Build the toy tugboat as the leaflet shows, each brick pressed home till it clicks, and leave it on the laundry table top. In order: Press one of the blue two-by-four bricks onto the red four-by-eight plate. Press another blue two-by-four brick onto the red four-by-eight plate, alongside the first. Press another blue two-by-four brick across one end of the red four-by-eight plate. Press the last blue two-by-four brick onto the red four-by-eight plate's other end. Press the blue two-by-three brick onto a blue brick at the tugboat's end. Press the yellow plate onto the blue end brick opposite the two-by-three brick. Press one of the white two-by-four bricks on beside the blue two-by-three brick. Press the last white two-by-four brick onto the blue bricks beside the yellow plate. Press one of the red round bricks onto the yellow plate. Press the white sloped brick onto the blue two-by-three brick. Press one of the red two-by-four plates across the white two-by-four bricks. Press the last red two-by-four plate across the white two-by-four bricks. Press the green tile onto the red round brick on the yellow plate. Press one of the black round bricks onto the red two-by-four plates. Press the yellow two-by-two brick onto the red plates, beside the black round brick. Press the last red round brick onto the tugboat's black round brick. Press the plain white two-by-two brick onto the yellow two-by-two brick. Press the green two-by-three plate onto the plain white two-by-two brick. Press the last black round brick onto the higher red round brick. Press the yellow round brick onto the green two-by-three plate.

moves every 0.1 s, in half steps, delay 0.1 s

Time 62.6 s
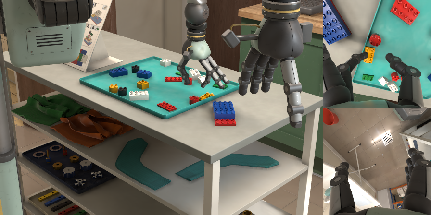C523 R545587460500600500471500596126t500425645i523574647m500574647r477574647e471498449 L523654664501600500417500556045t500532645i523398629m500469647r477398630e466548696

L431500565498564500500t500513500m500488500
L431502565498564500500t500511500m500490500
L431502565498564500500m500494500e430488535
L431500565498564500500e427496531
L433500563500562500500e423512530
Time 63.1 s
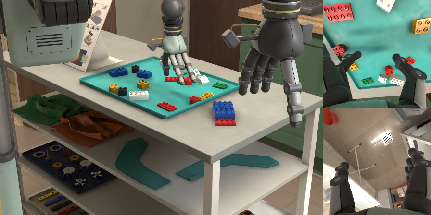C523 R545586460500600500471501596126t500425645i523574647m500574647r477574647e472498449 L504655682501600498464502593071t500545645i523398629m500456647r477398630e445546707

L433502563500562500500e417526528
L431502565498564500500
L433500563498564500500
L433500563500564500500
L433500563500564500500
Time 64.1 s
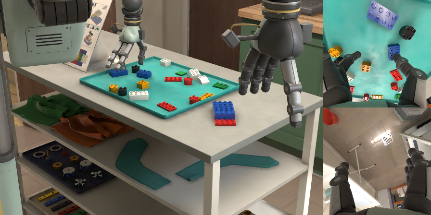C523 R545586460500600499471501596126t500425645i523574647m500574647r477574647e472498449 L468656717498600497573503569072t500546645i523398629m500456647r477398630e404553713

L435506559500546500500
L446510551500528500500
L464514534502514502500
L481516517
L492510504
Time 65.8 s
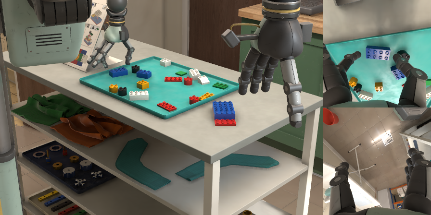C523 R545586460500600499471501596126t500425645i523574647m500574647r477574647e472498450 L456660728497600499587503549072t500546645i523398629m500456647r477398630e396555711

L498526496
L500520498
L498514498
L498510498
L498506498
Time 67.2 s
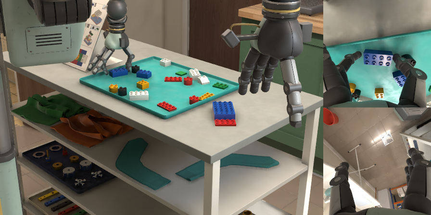C523 R545586460500600499471501596126t500425645i523574647m500574647r477574647e472498450 L456667728497600498588503548066t500543645i523398629m500459647r477399630e398556712

Lt500495500m500505500
Lt500495500m500505500
Lt500497500m500505499r500499499
Lt500493499i500503503m500513498r500502501
Lt500488498i500506505m500521496r500505504
Lt500487498i500506505r500507505
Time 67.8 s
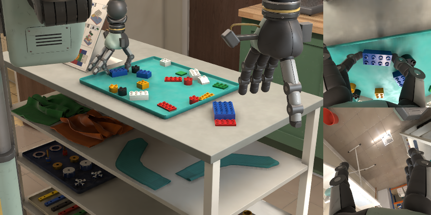C523 R545586460500600499471501596126t500425645i523574647m500574647r477574647e472498450 L456667728497600498588503548059t500539645i523400632m500463647r477403634e398556712

Lt500485498i500506505m500521496r500505504
Li500506505r500503502
Li500507505r500501501
Lr500501501
Lr500502501
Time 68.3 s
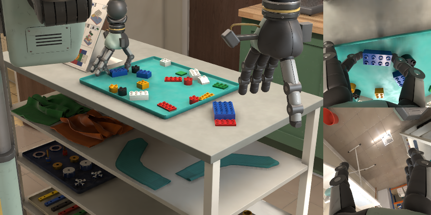C523 R545586460500600499471501596126t500425645i523574647m500574647r477574647e472498450 L456667728497600498588503548058t500539645i523410639m500463647r477410639e398556712

L498490498i500504502r500501501
L500474498i500504503
L511460485i500505503
L528450465500502500500
L543456442500504500500i500500499
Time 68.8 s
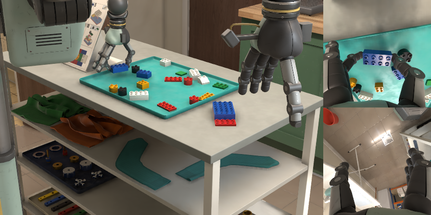C523 R545586460500600499471501596126t500425645i523574647m500574647r477574647e472498450 L459659724497600498588503548058t500539645i523416643m500463647r477412641e397555712

L559474427500508500500i500500499r500499499
L564490421500510500500i500502501
L564496421500512500500i500505503
L564498421500512500500
L564498421498512500500
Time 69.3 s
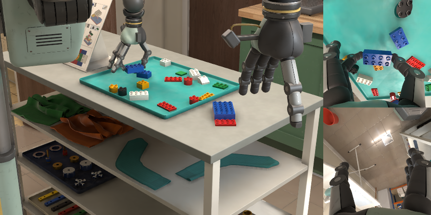C523 R545587460500600499471501596126t500425645i523574647m500574647r477574647e472498450 L477656704497600499592503539058t500539645i523419644m500463647r477416643e413553713

L562498419498512500500
L562496419500514500500
L564496421500514498500
L564498419500512498500e591494480
L564498419500512500500e597496473
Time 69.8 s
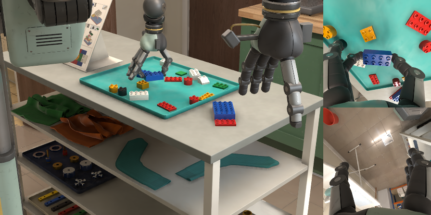C523 R545587460500600499471501596126t500425645i523574647m500574647r477574647e472498450 L494656682497600499596503528058t500539645i523421645m500463647r477416643e437552710

L566496421500512500500e597496467
L564498421498512500500e592496462
L564498421498512498500e586500458
L562498421500512498500
L562498421500514500500
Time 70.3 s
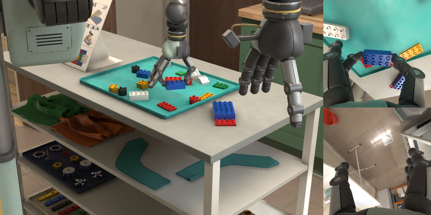C523 R545587460500600499471501596126t500425645i523574647m500574647r477574647e472498449 L513655660497600499599503517058t500539645i523421645m500463647r477416643e461552699

L564496421500514500500
L564496421500512498500
L564498423500512498500
L564498423500512498500
L562498423500512500500e566500417
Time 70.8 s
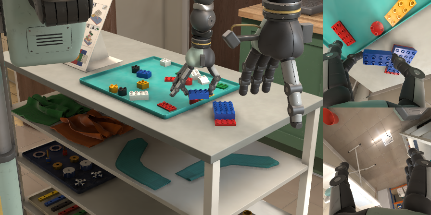C523 R545587459500600499471501596126t500425645i523574647m500574647r477574647e471498449 L531655638497600500600503504058t500539645i523421645m500463647r477416643e482553681

L560498423498512500500
L559500427498510498500
L547506440
L534512458500502498500
L517516477
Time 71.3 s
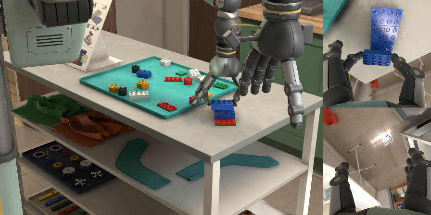C523 R545587459500600500471501596126t500425645i523574647m500574647r477574647e471498449 L546657620497600499600503497058t500539645i523421645m500463647r477416643e494555661

L506514492
L500506500
hold
hold
hold
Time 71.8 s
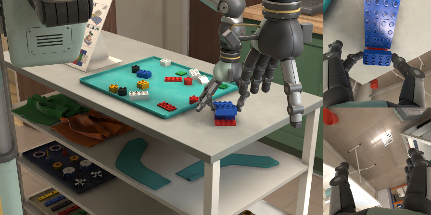C523 R545587459500600500471501596126t500425645i523574647m500574647r477574647e471498449 L547659619497600499600503497058t500539645i523421645m500463647r477416643e494556659

hold
hold
L496498504
hold
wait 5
L496500500500502500500
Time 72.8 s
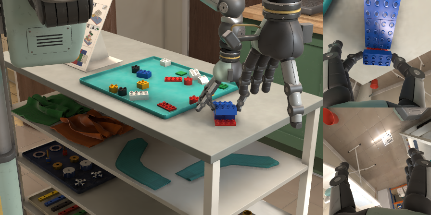C523 R545587459500600500471501596126t500425645i523574647m500574647r477574647e471498449 L547659619497600499600503497058t500539645i523421645m500463647r477416643e494556660

L496502498502502502500
L496506498
L498510500500500500500
L498512502
L496510502
